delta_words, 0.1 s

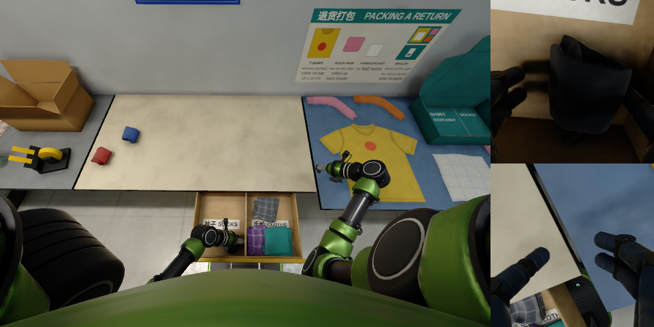R 356 780 361, 0 95 31, 92 12 -38, 44, tips 0 -31 145, 12 30 147, -12 30 146. L -76 961 97, 0 100 0, 100 0 0, 92, tips 0 55 145, 12 -54 146, -12 -54 147. Base. Head 0 62. Camera 1665, 0 88 47, 100 0 0

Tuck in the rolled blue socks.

R right 0 close 1t500500500i500500500m500500500 L left 1 open 2t500501500i500499500m500499500 B500500500 E501500
